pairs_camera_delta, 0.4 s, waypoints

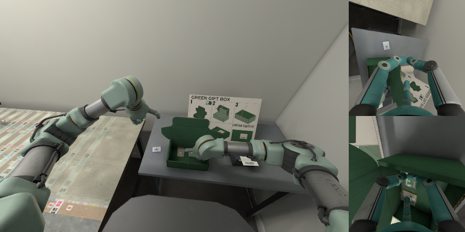R 143 206 724, 5 35 93, -58 77 -26, 46, tips 0 -8 147, 7 4 147, -66 39 146. L -153 9 603, -5 35 93, -58 -77 26, 46, tips 0 8 147, 8 -5 147, -66 -38 147. Base. Head 6 41. Camera 681, 0 -75 -66

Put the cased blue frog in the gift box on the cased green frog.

R: position x=+26 y=-116 z=-128 rotation rx=-2.7 ry=+2.8 rz=+18.6 grip=+1 thumb thumb_x=+0 thumb_y=+1 thumb_z=+1 index index_x=-1 index_y=+0 index_z=+1 middle middle_x=+0 middle_y=+0 middle_z=+0 | L: position x=+17 y=+78 z=+45 rotation rx=+0.0 ry=+0.3 rz=+0.3 grip=-1 thumb thumb_x=+0 thumb_y=+0 thumb_z=+0 index index_x=+0 index_y=+0 index_z=+0 middle middle_x=+0 middle_y=+0 middle_z=+0 | base forward=+0 left=+0 turn_left=+0.0
